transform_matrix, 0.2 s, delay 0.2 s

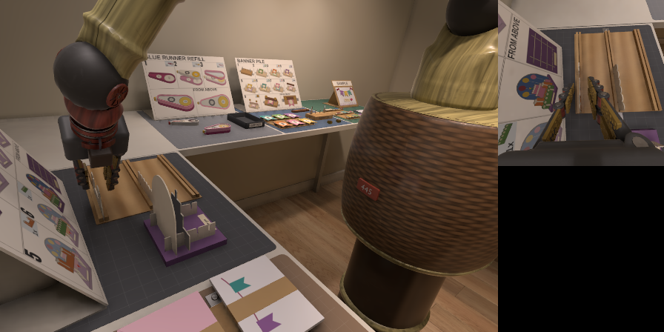R 751 -179 73, 13 -57 -81, -97 -23 0, 30. Camera 669 390 356, -37 -83 -42, -93 37 8
matrix: 0.181 -0.974 0.134 0.751 -0.787 -0.225 -0.575 -0.179 0.590 -0.001 -0.807 0.073; gripper: 0.030

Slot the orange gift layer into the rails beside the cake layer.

matrix: 0.182 -0.974 0.138 0.751 -0.786 -0.228 -0.575 -0.177 0.591 -0.003 -0.806 0.071
